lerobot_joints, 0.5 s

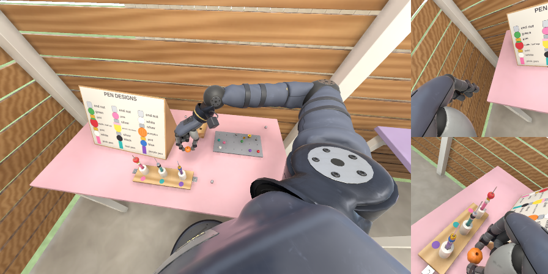R joints 71 67 -80 125 95 -53 -5, 398 -152 178, -18 10 -98, 48 87 0, 11, tips 15 29 124, 15 65 126, 6 44 66, -10 41 60, -21 41 54. L joints 102 76 -60 116 87 -98 38, 445 353 442, 0 0 -100, -100 0 0, 96, tips 15 12 123, 21 -106 124, 4 -106 125, -13 -107 122, -28 -104 102. Torso joints 721. Base. Head -34 52. Camera 113 -42 626, 51 -35 -79, -56 -83 0
{"right_j1.pos": 71.3, "right_j2.pos": 66.6, "right_j3.pos": -79.6, "right_j4.pos": 124.6, "right_j5.pos": 94.8, "right_j6.pos": -52.6, "right_j7.pos": -4.7, "right_grip.pos": 11, "right_thumb_x.pos": 14.8, "right_thumb_y.pos": 28.6, "right_thumb_z.pos": 124.5, "right_index_x.pos": 14.9, "right_index_y.pos": 65.1, "right_index_z.pos": 125.7, "right_middle_x.pos": 6.2, "right_middle_y.pos": 43.6, "right_middle_z.pos": 66.3, "right_ring_x.pos": -9.5, "right_ring_y.pos": 40.8, "right_ring_z.pos": 59.7, "right_little_x.pos": -21.5, "right_little_y.pos": 40.7, "right_little_z.pos": 54.1, "left_j1.pos": 102.2, "left_j2.pos": 76.2, "left_j3.pos": -60.0, "left_j4.pos": 115.8, "left_j5.pos": 87.4, "left_j6.pos": -97.7, "left_j7.pos": 37.9, "left_grip.pos": 100, "left_thumb_x.pos": 15.1, "left_thumb_y.pos": 12.0, "left_thumb_z.pos": 123.1, "left_index_x.pos": 21.1, "left_index_y.pos": -105.7, "left_index_z.pos": 124.2, "left_middle_x.pos": 4.0, "left_middle_y.pos": -106.2, "left_middle_z.pos": 125.3, "left_ring_x.pos": -12.5, "left_ring_y.pos": -106.9, "left_ring_z.pos": 121.5, "left_little_x.pos": -28.1, "left_little_y.pos": -104.4, "left_little_z.pos": 102.2, "t1.pos": 721.1, "forward.pos": 0.0, "left.pos": 0.0, "turn_left.pos": 0.0, "pan.pos": -34.1, "tilt.pos": 51.8}

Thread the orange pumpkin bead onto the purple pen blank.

{"right_j1.pos": 73.9, "right_j2.pos": 55.2, "right_j3.pos": -78.6, "right_j4.pos": 123.1, "right_j5.pos": 95.0, "right_j6.pos": -57.2, "right_j7.pos": -3.1, "right_grip.pos": 0, "right_thumb_x.pos": 15.2, "right_thumb_y.pos": 34.1, "right_thumb_z.pos": 123.4, "right_index_x.pos": 15.4, "right_index_y.pos": 60.0, "right_index_z.pos": 124.6, "right_middle_x.pos": 6.1, "right_middle_y.pos": 43.6, "right_middle_z.pos": 66.2, "right_ring_x.pos": -9.6, "right_ring_y.pos": 41.0, "right_ring_z.pos": 59.5, "right_little_x.pos": -21.2, "right_little_y.pos": 40.7, "right_little_z.pos": 54.0, "left_j1.pos": 102.2, "left_j2.pos": 76.2, "left_j3.pos": -60.0, "left_j4.pos": 115.8, "left_j5.pos": 87.4, "left_j6.pos": -97.7, "left_j7.pos": 38.0, "left_grip.pos": 100, "left_thumb_x.pos": 15.1, "left_thumb_y.pos": 12.0, "left_thumb_z.pos": 123.1, "left_index_x.pos": 21.1, "left_index_y.pos": -105.7, "left_index_z.pos": 124.2, "left_middle_x.pos": 4.0, "left_middle_y.pos": -106.2, "left_middle_z.pos": 125.3, "left_ring_x.pos": -12.5, "left_ring_y.pos": -106.9, "left_ring_z.pos": 121.5, "left_little_x.pos": -28.1, "left_little_y.pos": -104.4, "left_little_z.pos": 102.2, "t1.pos": 721.0, "forward.pos": 0.0, "left.pos": -0.1, "turn_left.pos": 0.0, "pan.pos": -34.1, "tilt.pos": 51.8}
